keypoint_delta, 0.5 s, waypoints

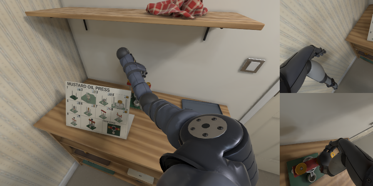R -7 448 679, -1 100 0, 89 0 45, 43, tips 13 17 124, 24 75 125, 6 75 125, -10 43 56, -22 42 51. L -542 243 75, 0 100 0, 73 0 -68, 96, tips 15 12 123, 21 -106 124, 4 -106 125, -13 -107 122, -28 -104 102. Base. Head -47 41. Camera 671, 0 66 75, 100 0 0

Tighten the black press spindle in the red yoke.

R498500501511501515492500482t504518497i499491499m500492498r500500500l501499500 L500500501501500500501500500 B500500500 E501500
